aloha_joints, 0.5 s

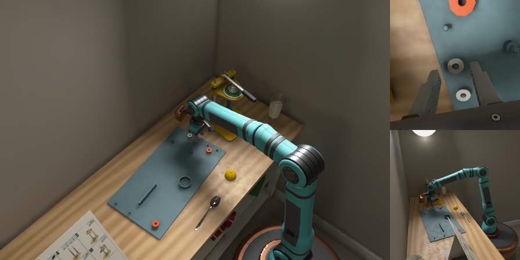R joints -11 8 101 0 72 -15, 710 127 49, 0 0 -100, -45 89 0, 40. Base. Camera -181 640 1347, 56 -31 -77, -49 -87 0
[-0.194, 0.133, 1.755, -0.004, 1.253, -0.269, 0.37, 0.000, 0.000, 0.000]

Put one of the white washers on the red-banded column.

[-0.194, 0.140, 1.784, -0.004, 1.214, -0.269, 0.37, 0.000, 0.000, 0.000]
